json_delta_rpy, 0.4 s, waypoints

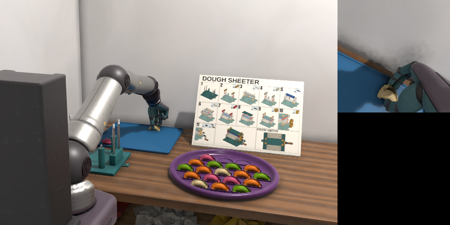R 835 -26 22, 0 0 -100, 99 -17 0, 28, tips 15 23 124, 24 68 125, 6 66 125, -9 41 64, -21 39 58. Base. Camera -701 -413 547, 94 20 -28, 22 -98 3

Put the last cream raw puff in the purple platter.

{"arm": {"position": {"x": -19.5, "y": -4.3, "z": 40.0}, "grip": 0.14, "thumb": {"thumb_x": 0.3, "thumb_y": 4.8, "thumb_z": -0.9}, "index": {"index_x": -0.2, "index_y": -2.1, "index_z": -0.6}, "middle": {"middle_x": 0.0, "middle_y": -2.4, "middle_z": -0.6}, "ring": {"ring_x": -0.2, "ring_y": 0.9, "ring_z": -3.6}, "little": {"little_x": 0.5, "little_y": 1.0, "little_z": -3.2}}, "base": {"forward": 0.2, "left": 0.5, "turn_left": 0.0}}
